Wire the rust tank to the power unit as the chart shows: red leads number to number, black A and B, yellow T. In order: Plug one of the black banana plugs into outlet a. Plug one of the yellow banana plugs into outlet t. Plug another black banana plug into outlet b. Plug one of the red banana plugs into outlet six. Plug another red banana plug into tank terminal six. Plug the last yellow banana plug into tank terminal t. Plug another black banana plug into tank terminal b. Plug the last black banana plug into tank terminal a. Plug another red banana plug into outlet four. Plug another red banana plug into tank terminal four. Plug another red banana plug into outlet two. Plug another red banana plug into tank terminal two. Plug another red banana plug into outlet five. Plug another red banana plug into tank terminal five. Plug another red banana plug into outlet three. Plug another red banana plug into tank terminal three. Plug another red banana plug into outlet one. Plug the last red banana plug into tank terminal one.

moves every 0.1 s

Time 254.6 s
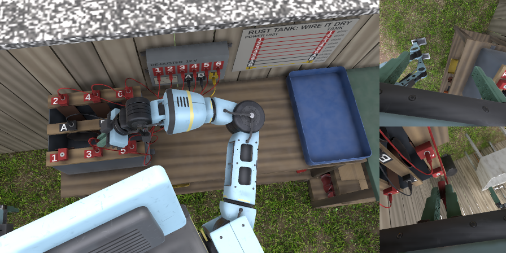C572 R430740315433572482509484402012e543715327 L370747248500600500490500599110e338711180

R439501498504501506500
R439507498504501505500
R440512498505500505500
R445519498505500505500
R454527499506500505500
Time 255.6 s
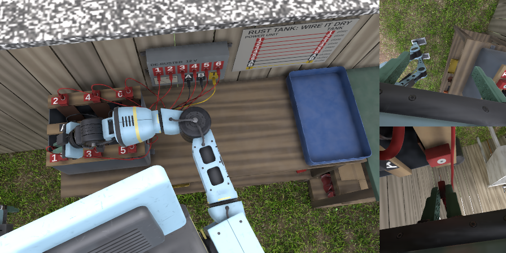C572 R387760314423564492510500401012e506724325 L370747248500600500490500599110e338712180

R498506501
R499502500
hold
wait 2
R501501499
R501502499
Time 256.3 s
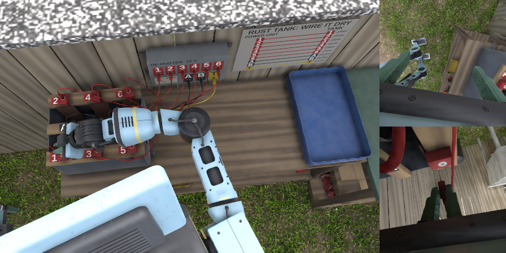C572 R386761314423564492510500401012e506725324 L370747248500600500490500599110e338712180

R502504498
R503504497
R503504497
R502504498
R502505498499499500500
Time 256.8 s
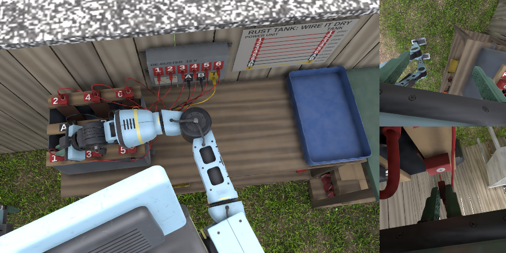C572 R388763313423564492511500401012e507726325 L370747248500600500490500599110e338712180

R502504498
R501504499500500500500
R500505500
R500506500
R500506500
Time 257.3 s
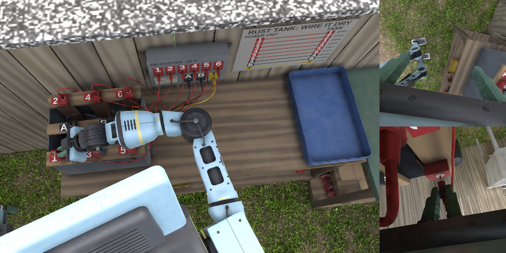C572 R388766312423564491511500401012e507728325 L370747247500600500490500599110e338712180

R500506501
R500508501
R500509501
R500509501
R500510501
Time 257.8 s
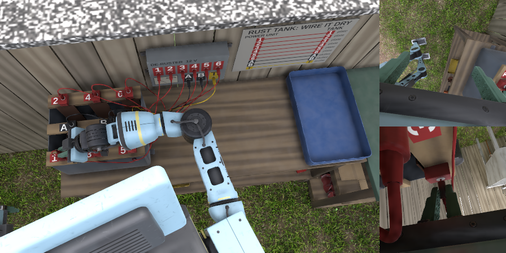C572 R388767312423563491511500401012e508729325 L370747247500600500490500599110e338712180

R500512501
R500514501
R500515501
R500513501
R500514501
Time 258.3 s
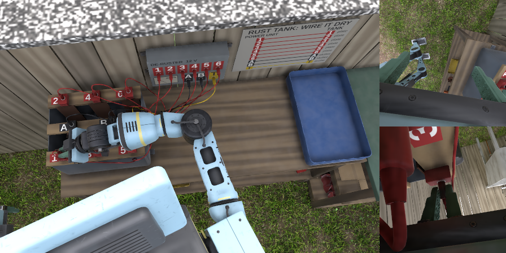C572 R388769312422562491512500401012e508730325 L370747247500600500490500599110e338712180

R500515501
R500501501500500499500
hold
hold
hold
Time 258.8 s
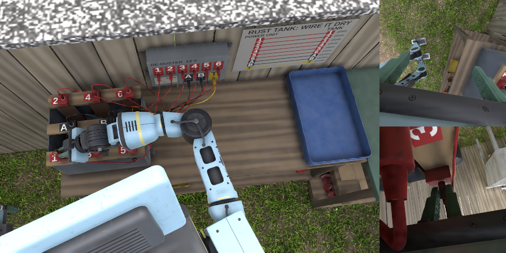C572 R388769312423563491512500401012e508730325 L370747248500600500490500599110e338712180

hold
hold
R500500501500501499500
R500498501
hold
hold
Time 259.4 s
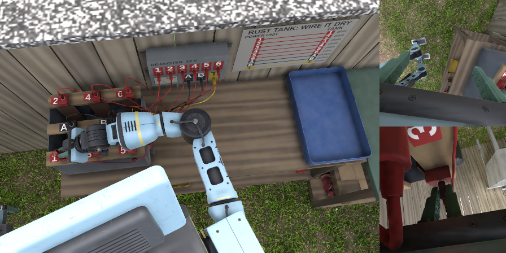C572 R388769312423564491511500401012e507730325 L370747247500600500490500599110e338712180

R500498501500500500510
hold
hold
hold
R502498500
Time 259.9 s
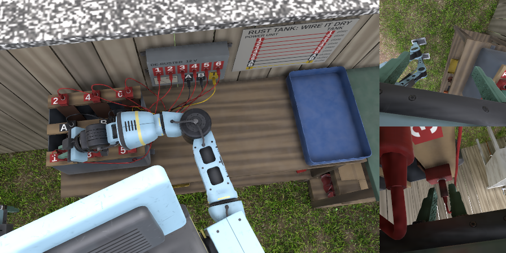C572 R388768312423563491511500401022e507729325 L370747248500600500490500599110e338712180

R506494500
R511487500
R517479500
R521471495
R523465486
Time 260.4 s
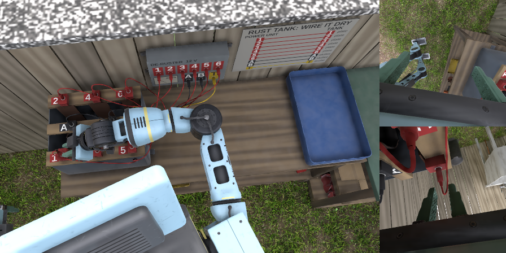C572 R397757311423563491511500401022e515724327 L370747248500600500490500599110e338712180

R524467474
R524473464e516476500
R524480458
R523486454
R523491452
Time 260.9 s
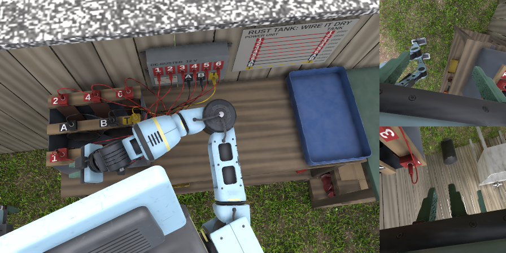C572 R410744289423563491511500401022e523713327 L370747248500600500490500599110e338712180

R523495452e500486497
R520497459e498487497
R515498471e497493498
R509500483500500499500e496498499
R504500493
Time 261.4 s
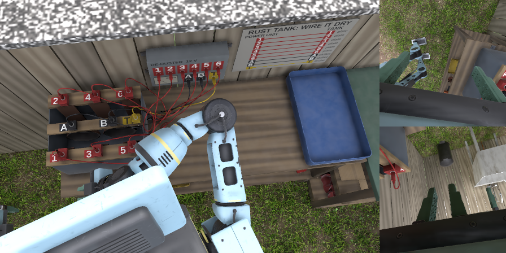C572 R418743273424564491511500401022e522709326 L370747248500600500490500599110e338712180

hold
hold
hold
hold
hold
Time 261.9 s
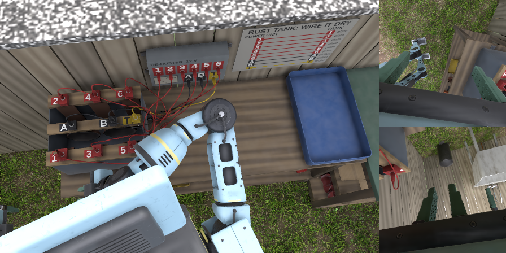C572 R419743273424564491511500401022e521708326 L370747248500600500490500599110e338712180

hold
hold
hold
hold
hold
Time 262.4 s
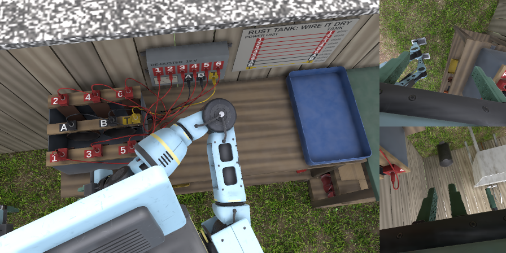C572 R419743273424564491511500401022e521709326 L370747248500600500490500599110e338712180

done
